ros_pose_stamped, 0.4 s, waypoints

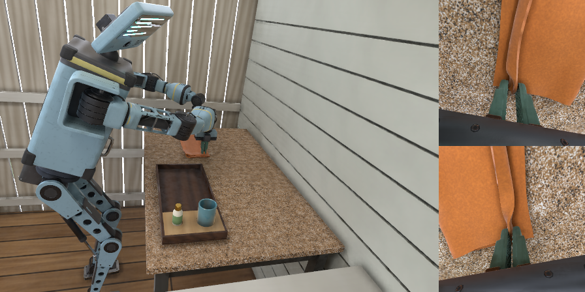R 550 65 27, -1 -1 -100, 100 -6 -1, 5. L 567 314 27, 0 0 -100, -100 6 0, 14. Base. Camera 117 -1199 699, 34 84 -43, 94 -32 13
right_pose: {position: {x: 0.5503, y: 0.0646, z: 0.0272}, orientation: {x: 0.727, y: 0.687, z: -0.006, w: 0.002}}
right_gripper: {position: 0.0046}
left_pose: {position: {x: 0.5668, y: 0.3142, z: 0.0275}, orientation: {x: -0.687, y: 0.727, z: 0.001, w: 0.000}}
left_gripper: {position: 0.0138}
base: {forward: 0.0000, left: 0.0000, turn_left: 0.000}

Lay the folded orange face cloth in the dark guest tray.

right_pose: {position: {x: 0.5526, y: 0.0641, z: 0.0247}, orientation: {x: 0.726, y: 0.688, z: -0.005, w: 0.006}}
right_gripper: {position: 0.0235}
left_pose: {position: {x: 0.5677, y: 0.3147, z: 0.0254}, orientation: {x: -0.687, y: 0.727, z: 0.000, w: 0.003}}
left_gripper: {position: 0.0245}
base: {forward: 0.0000, left: -0.0001, turn_left: 0.000}
